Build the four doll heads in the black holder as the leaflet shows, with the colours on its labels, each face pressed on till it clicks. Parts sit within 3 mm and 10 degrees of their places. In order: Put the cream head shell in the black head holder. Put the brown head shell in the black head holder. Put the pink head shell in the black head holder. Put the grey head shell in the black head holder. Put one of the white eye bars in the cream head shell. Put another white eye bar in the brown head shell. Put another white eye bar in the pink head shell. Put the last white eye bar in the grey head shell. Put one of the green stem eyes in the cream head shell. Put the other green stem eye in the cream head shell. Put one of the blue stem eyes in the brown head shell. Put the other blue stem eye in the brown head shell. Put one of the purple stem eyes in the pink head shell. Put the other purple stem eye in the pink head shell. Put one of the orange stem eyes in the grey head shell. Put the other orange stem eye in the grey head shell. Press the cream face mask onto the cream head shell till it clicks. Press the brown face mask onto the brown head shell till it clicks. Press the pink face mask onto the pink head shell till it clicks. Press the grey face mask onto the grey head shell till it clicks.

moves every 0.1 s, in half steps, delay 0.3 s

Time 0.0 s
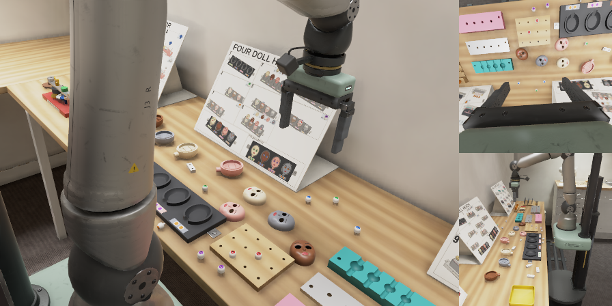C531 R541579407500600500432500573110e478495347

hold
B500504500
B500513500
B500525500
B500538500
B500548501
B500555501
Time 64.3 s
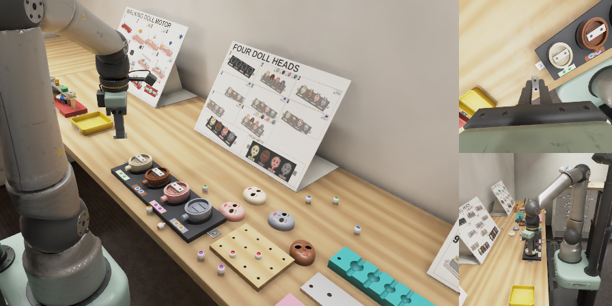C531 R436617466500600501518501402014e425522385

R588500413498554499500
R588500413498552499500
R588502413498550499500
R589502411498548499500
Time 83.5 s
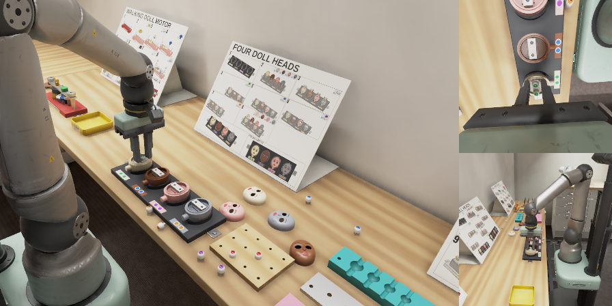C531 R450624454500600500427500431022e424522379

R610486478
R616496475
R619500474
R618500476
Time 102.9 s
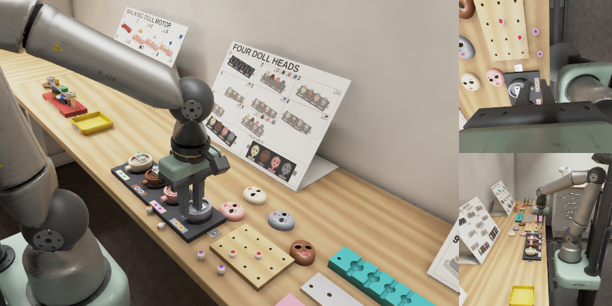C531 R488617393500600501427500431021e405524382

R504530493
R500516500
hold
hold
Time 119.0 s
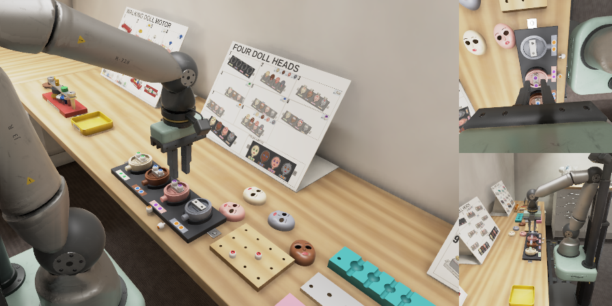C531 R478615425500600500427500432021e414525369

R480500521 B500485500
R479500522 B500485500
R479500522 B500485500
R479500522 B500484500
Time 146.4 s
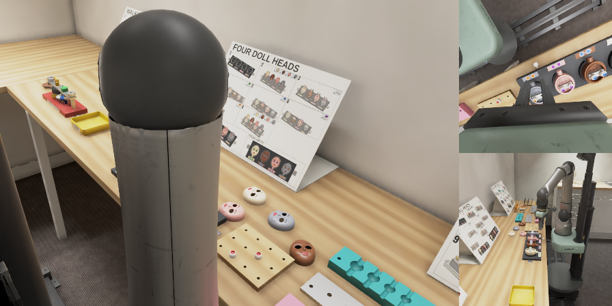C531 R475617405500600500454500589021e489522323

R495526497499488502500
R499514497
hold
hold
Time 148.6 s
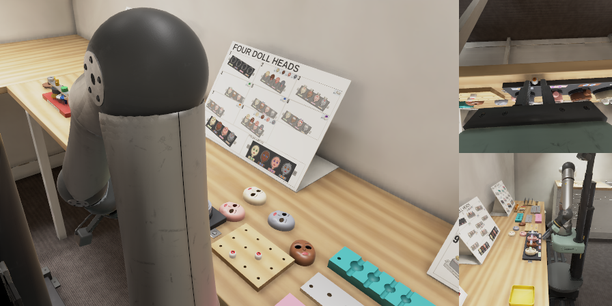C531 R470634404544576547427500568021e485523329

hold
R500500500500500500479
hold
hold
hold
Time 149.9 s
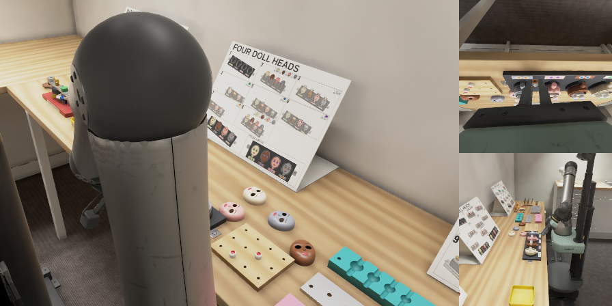C531 R472626406534584543421501561012e486522319

R523494531456458518500
R526496530450456516500
R524500529448454513500
R523502528448454508500
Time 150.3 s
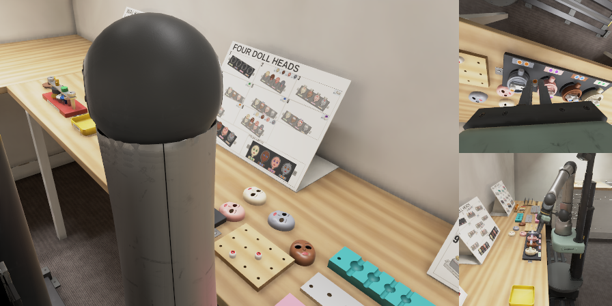C531 R477621412511596524407501537012e488522318

R526502527447454503500
R526502527447454498500
R526504527449454492500
R526506527449454488500
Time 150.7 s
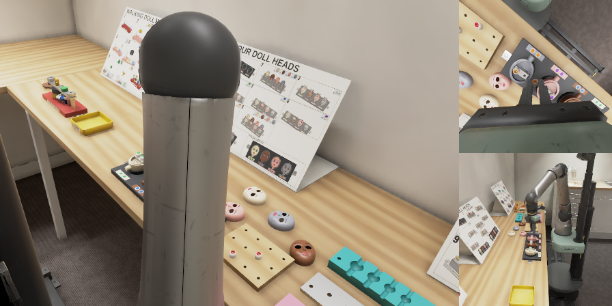C531 R483621419500599486400500503012e492526341

R526508530449456483500
R528512531452454478500
R530516532453454474500
R527524528458456472500
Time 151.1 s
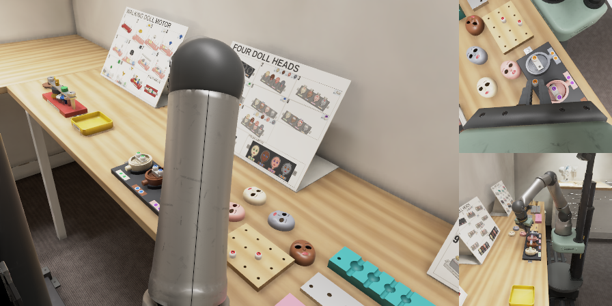C531 R489622425516586451405499468012e495538367

R522540525467462473500
R516542517478472479500e464550536
R506536509e471528517
R502522501499496497500e484510507
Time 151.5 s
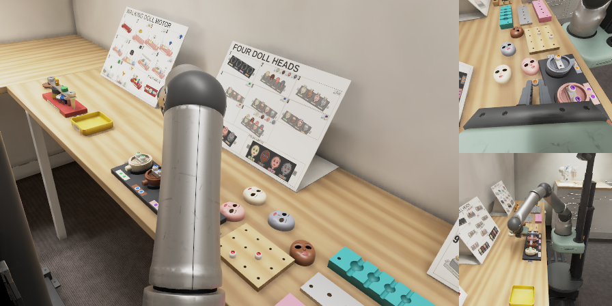C531 R495627432548560436420499440012e489555387

R500512500
R500508500
hold
hold
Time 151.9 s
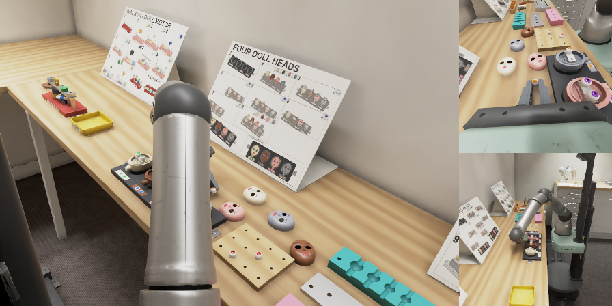C531 R496633433558552437426500433012e483562392

hold
R500500500500500500510
hold
hold
hold
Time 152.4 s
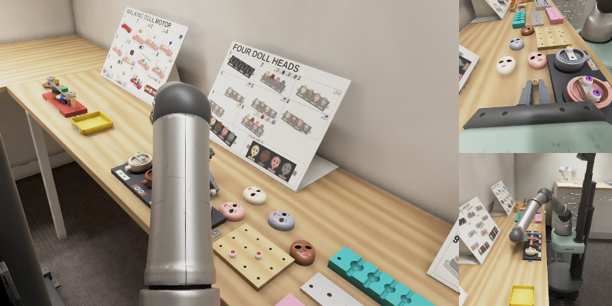C531 R496634433558552437426500433012e483563392

R500498500509500508500
R500496500530500528500
R500494500547500545500
R500494500552500548500
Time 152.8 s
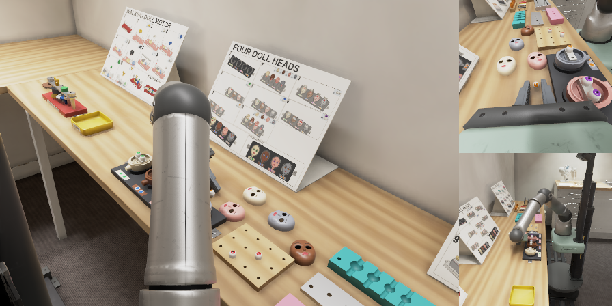C531 R496634433557553437426500433022e483563392

R499498502552500548500
R499500502552500548500
R499502502551500547500
R498506499544500543500
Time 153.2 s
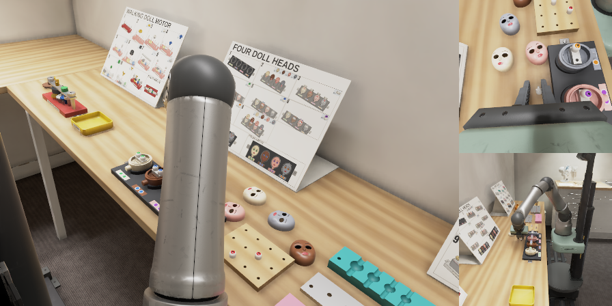C531 R497633433535586462426500432022e492546378

R500506500532500531500
R501502503517500515500
hold
hold
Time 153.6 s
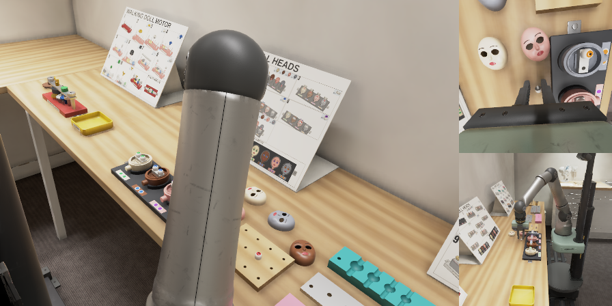C531 R496634433504600496426500433022e501533358

hold
hold
R493484503
R487470506500498500500
R482480510
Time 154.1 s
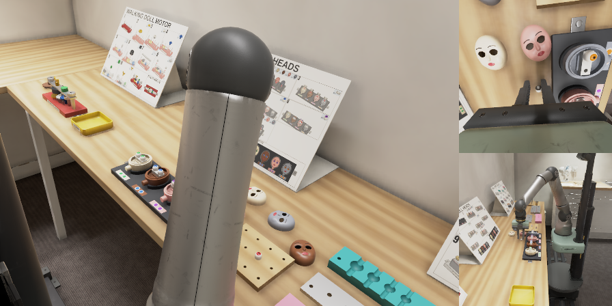C531 R496634433500600500426500432022e502531354

R481498512
R487514506
R496524502
R500526500
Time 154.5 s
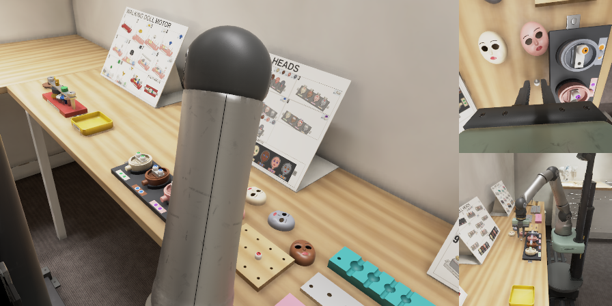C531 R494630435500600500427500432022e501531354

R500518500
R500510500
R500506500
hold
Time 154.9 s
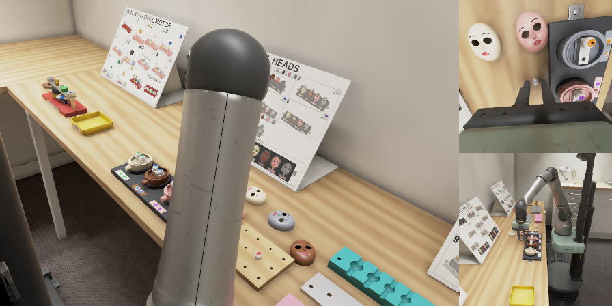C531 R492635436500600500427500432022e501532357

hold
hold
R500500500500500500478
hold
hold
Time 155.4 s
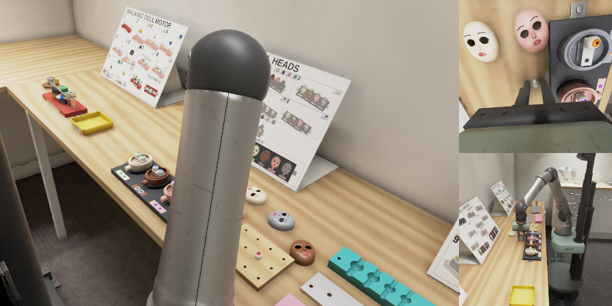C531 R492636436500600500427500432022e501533357

hold
R500496500502508501500
R500488500502524501500
R502486501503542502500
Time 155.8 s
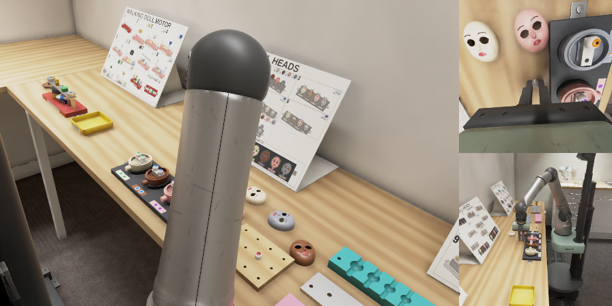C531 R492636436500600500427500432012e501533357

R502492501505558503500
R503496499505566503500
R503496499506570501500
R503496499506570501500
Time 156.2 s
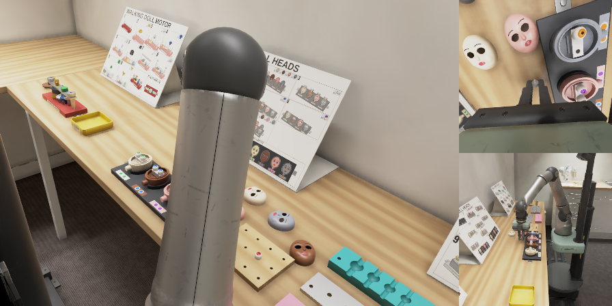C531 R492634436499600502413500451012e500532356

R503498499506570501500
R504498500507570500500
R503498499507570497500
R503498499507570497500
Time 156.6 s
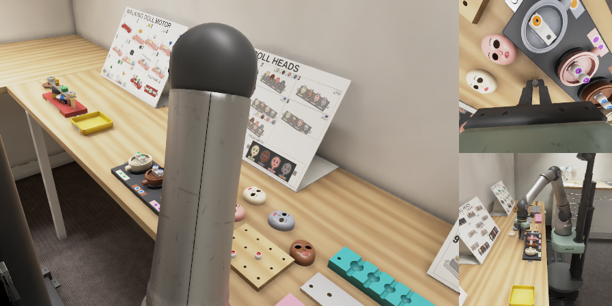C531 R493633436500600507400500503012e497530353

R504498498507570497500
R504498498505570496500
R504500498503570495500
R504500498503570495500
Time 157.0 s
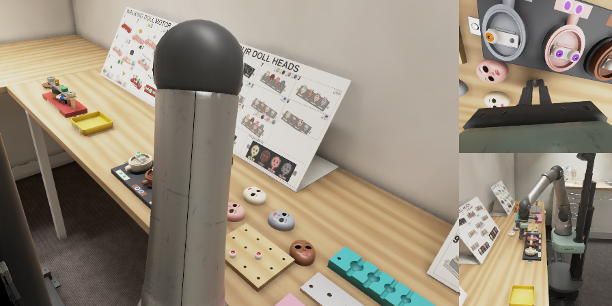C531 R494633436507599511416500555012e494529351

R504500498504570493500
R504500498502570492500
R504500498501570494500
R504500498501570494500
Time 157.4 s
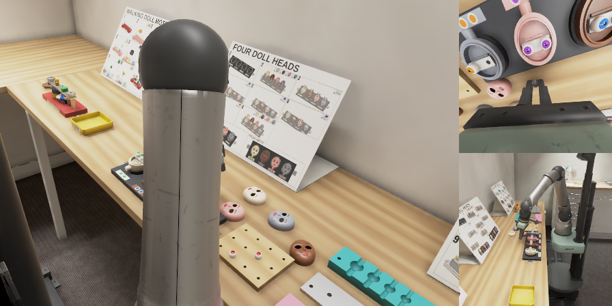C531 R495632435516598507457500590012e490530352

R502500497500570493500
R502500497500570493500
R504502498499570495500
R505506496498556496500
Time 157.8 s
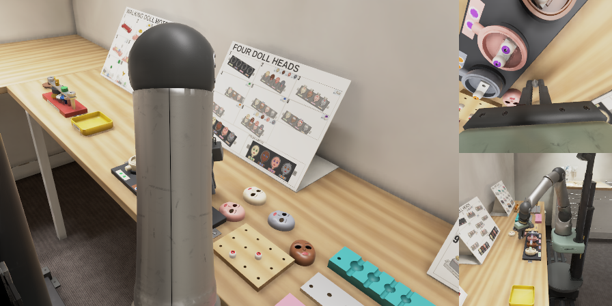C531 R495633434522597498510500600012e486531356

R505512496499528497500
R505514496
R503512499500500500500
hold
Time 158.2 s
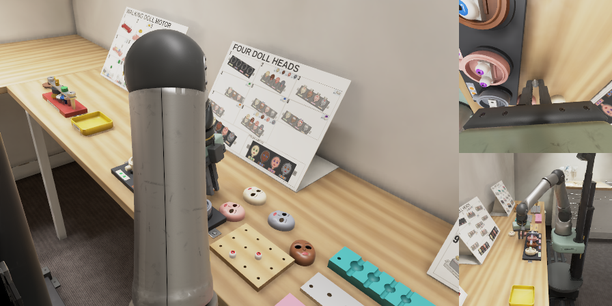C531 R496633433523596486553500585012e483534361

hold
hold
R500500500500500500516
hold
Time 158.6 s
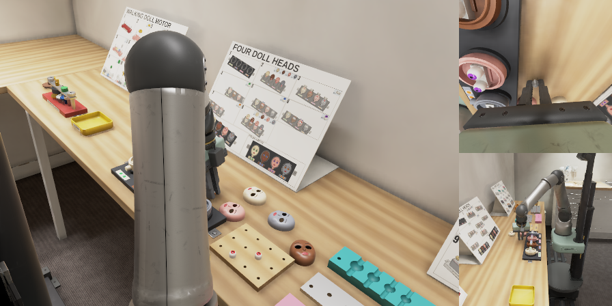C531 R497635433523596486553500585012e483535362

hold
hold
R500500500500484500500
R500500500499456497500
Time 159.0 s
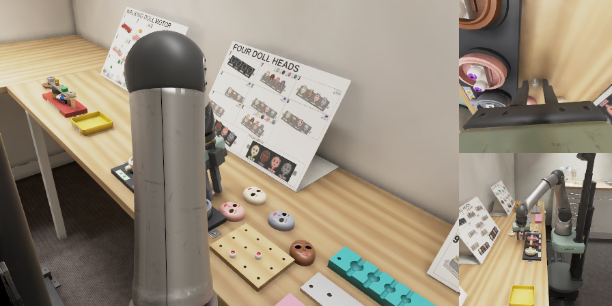C531 R497635433523596486553500585028e483535362

R501500503498438496500
R501500503498432496500
R502500501500430496500
R499500502500430496500
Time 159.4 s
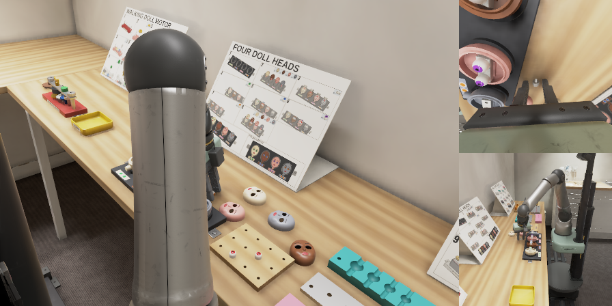C531 R497635433527596491533500594028e483534361

R499498502500432496500
R499498502502432497500
R499500502502432497500
R499500502502432497500
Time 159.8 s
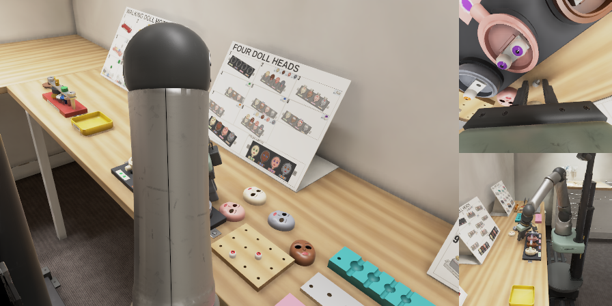C531 R497635434531595506480500598028e485531355

R499500502502432497500
R497500501504432498500
R497500501504432498500
R500500500504430498500
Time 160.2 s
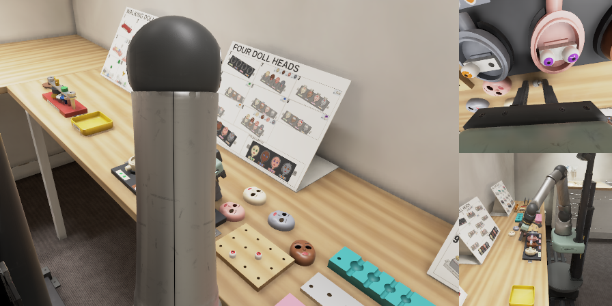C531 R497635434525594523433500574028e488528348

R499500502504432498500
R498500499504434500500
R498498499504434500500
R500498500504432500500
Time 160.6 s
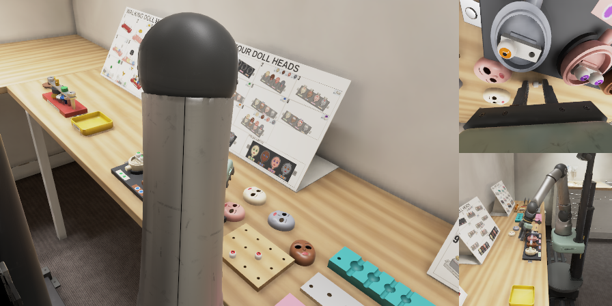C531 R496635434511593536404500529028e492526342

R497500501504432500500
R498500499504432500500
R498500499503430502500
R500500500503430502500
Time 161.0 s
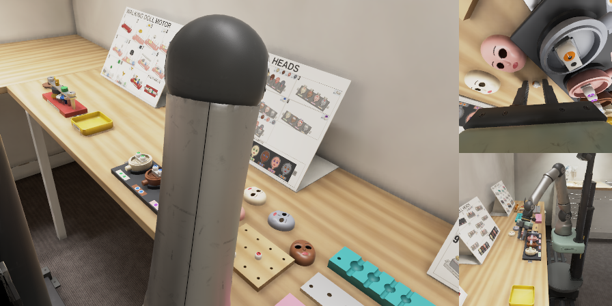C531 R496635434491591540402500479028e499526340

R498500499503432502500
R497500498502436504500
R500502500502450504500
R500502500502474501500
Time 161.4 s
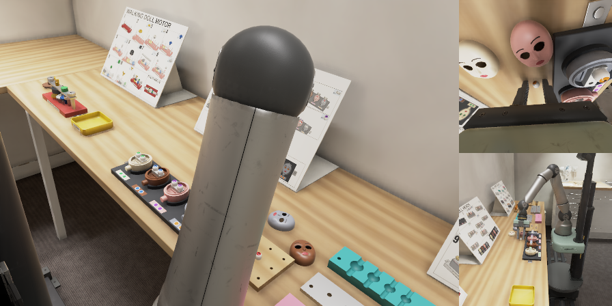C531 R496635434471590532426500433028e510528342

hold
hold
hold
hold
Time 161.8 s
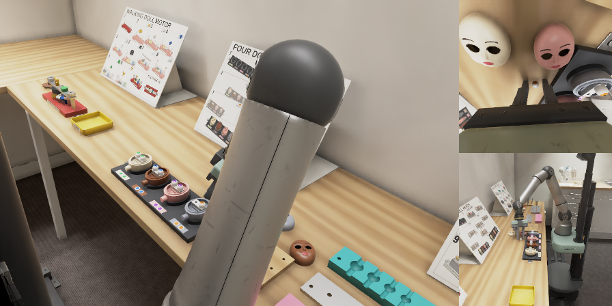C531 R495635434461589523450500414028e519532346

R500500500500500500472
hold
hold
hold
R500494500
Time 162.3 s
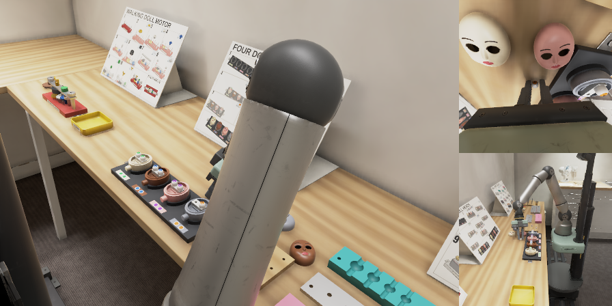C531 R495635434461589523449500414013e519532346

R500476500
R503466499493500489500
R505472499477502465500
R507480500464504443500
R513484498461506437500
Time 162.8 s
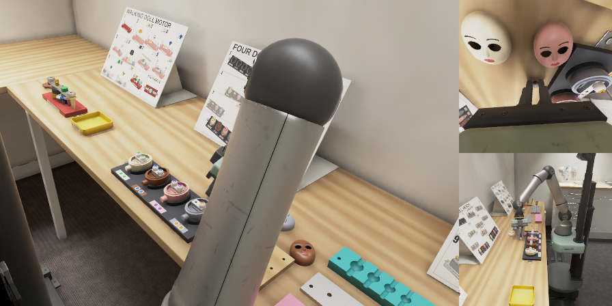C531 R495633434461589523449500414012e518531345

R517488499463506438500
R519494500463506438500
R518496501461506437500
R519500500460506438500
